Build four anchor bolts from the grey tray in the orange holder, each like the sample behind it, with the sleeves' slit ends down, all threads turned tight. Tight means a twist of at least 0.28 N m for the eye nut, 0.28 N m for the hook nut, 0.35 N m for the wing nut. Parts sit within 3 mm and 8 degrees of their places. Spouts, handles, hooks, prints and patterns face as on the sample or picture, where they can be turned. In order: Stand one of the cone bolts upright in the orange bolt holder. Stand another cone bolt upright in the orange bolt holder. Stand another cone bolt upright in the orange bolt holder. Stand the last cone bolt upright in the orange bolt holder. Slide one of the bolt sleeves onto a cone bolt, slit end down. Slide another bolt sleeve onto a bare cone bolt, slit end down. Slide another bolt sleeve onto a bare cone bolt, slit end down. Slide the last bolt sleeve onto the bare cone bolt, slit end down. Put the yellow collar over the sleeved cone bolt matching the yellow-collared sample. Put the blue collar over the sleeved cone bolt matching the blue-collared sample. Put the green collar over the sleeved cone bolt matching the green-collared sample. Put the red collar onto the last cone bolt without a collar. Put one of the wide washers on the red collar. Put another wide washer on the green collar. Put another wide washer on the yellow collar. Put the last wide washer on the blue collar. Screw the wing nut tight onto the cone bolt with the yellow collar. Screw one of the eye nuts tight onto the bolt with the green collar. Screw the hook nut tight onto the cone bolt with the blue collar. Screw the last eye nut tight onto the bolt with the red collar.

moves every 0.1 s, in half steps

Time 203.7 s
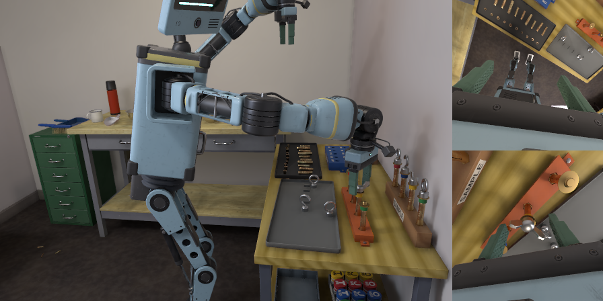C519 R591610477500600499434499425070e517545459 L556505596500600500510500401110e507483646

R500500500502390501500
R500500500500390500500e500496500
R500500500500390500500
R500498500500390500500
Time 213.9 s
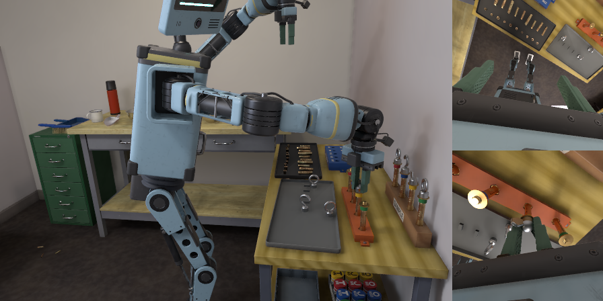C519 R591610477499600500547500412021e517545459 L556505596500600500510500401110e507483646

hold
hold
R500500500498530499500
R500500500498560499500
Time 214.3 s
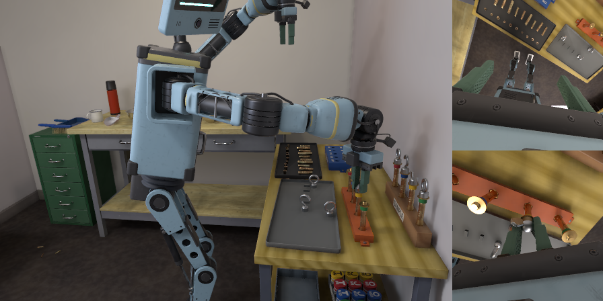C519 R591610477500600499532500405021e517545459 L556505596500600500510500401110e507483646

R500500500500570500500
R501500498500566500500
R501500498500540500500
hold
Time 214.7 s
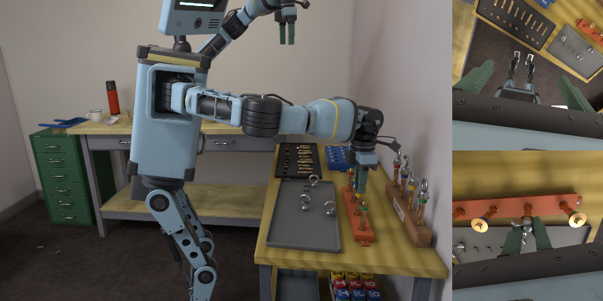C519 R591610477499600500495500400021e517545459 L556505596500600500510500401110e507483646

R500500500498502499500
hold
hold
R501500498500528500500e502492501
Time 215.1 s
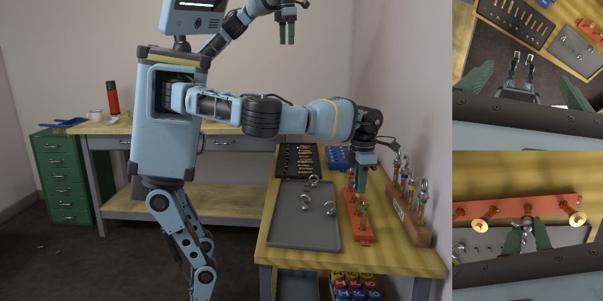C519 R591610477500600500493500400021e517545459 L556505596500600500510500401110e507483646

R501500498500558500500
R500500500497570500500
R500500500497566500500
R498500499498542499500
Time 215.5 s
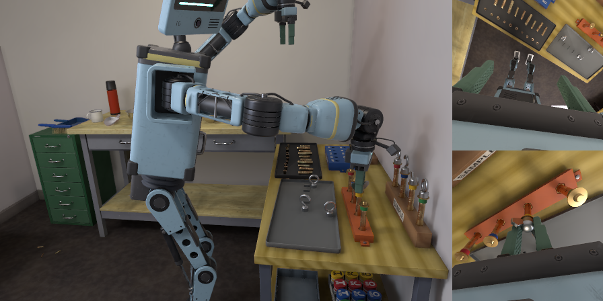C519 R591610477500600500448500415021e517545459 L556505596500600500510500401110e507483646

hold
R500500497499502502500
R501500498499500502500
hold
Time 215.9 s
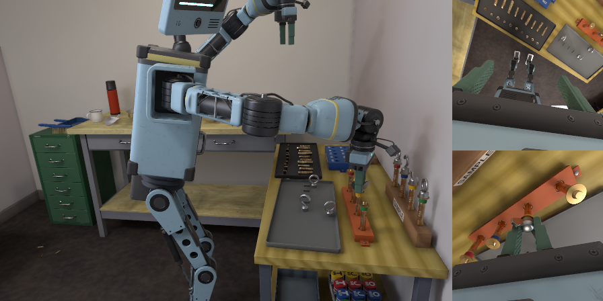C519 R591610477500600500446500416021e517545459 L556505596500600500510500401110e507483646

R498500499497504500500
R498500499497528500500
R498500499499556502500
R498500499499568502500
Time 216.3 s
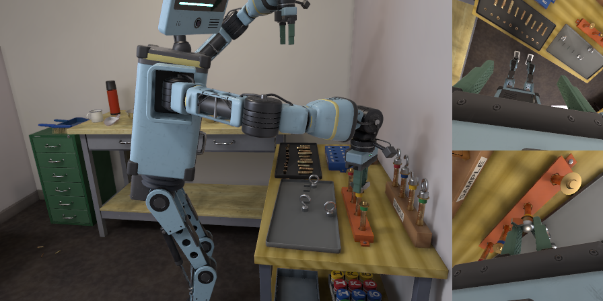C519 R591610477500600500425500434021e517545459 L556505596500600500510500401110e507483646

R498500499499566502500e502494501
R498500499499542502500
hold
hold
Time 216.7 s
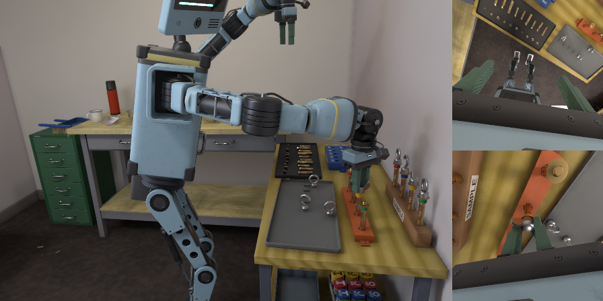C519 R591610477500600500411500454021e517545459 L556505596500600500510500401110e507483646

R498500499499530502500
R498502499499558502500
R498502499499570502500
R498502499499568502500
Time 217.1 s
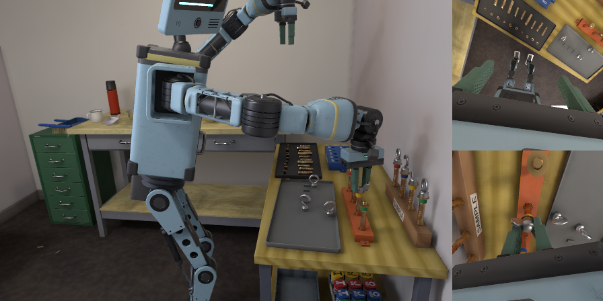C519 R591610477501600500401501489021e517545459 L556505596500600500510500401110e507483646

R498502499499546502500
hold
R498502499500512503500
hold
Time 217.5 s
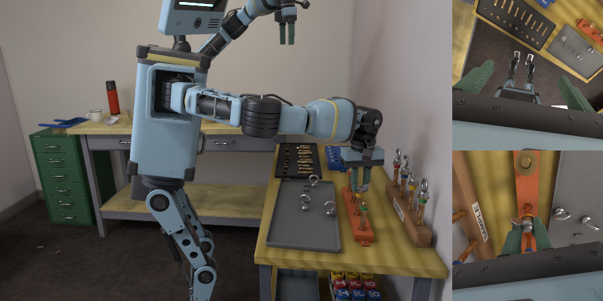C519 R591610477501600500400501501021e517546459 L556505596500600500510500401110e507483646

hold
R498502499499488502500
R498500499499470502500
R498492499499474502500
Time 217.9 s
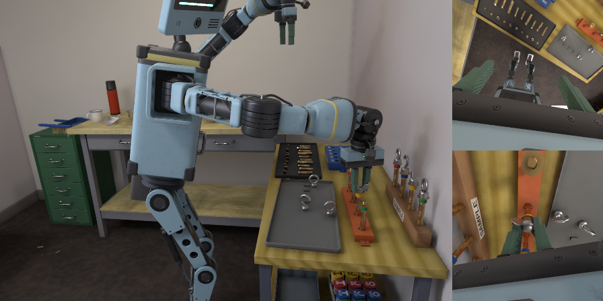C519 R591610477501600500401501489021e517546458 L556505596500600500510500401110e507483646

R498482499e503486500
R498472499
R498472499499494502500
R499484502499474502500
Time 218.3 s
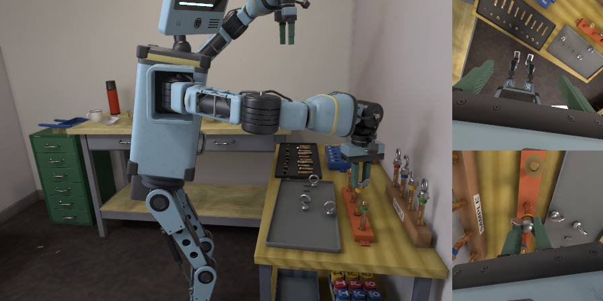C519 R591606477500600499401500483021e517543458 L556505596500600500510500401110e507483646

R500494503500448500500
R502498501500420500500
R500498500502400501500
R497498500502392501500e500494500
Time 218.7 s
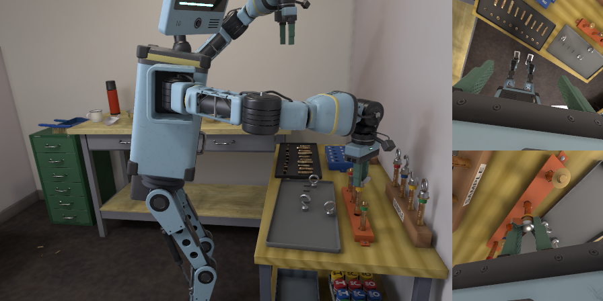C519 R591606477499600500430499429021e517544458 L556505596500600500510500401110e507483646

R497498500500390500500
R500498500501390498500
R500500500500390500500
R500500497500390500500e500496500
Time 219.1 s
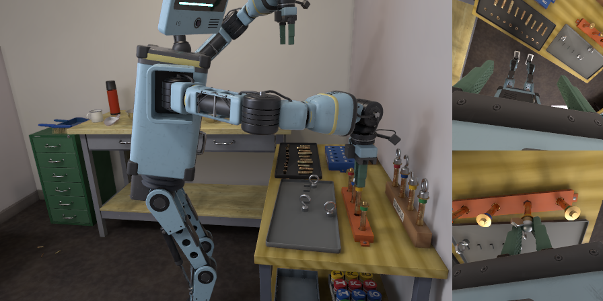C519 R591605477500600499504499400021e517543458 L556505596500600500510500401110e507483646

R498498499500392500500
R498498499500410500500
R498500499500434500500
R500504500500462500500
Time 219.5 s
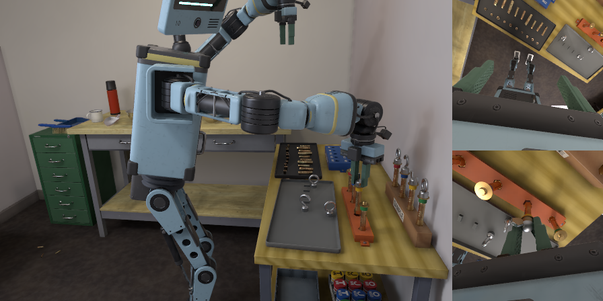C519 R591605477500600499559500419021e516543458 L556505596500600500510500401110e507483646

R500510500
R500516500
R500516500500500500500
R500518500500496500500
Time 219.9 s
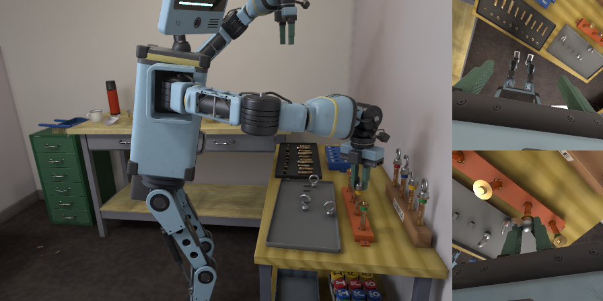C519 R591609477501600500562499421021e516544458 L556505596500600500510500401110e507483646

R498522499
R498512499499498502500
hold
hold
hold
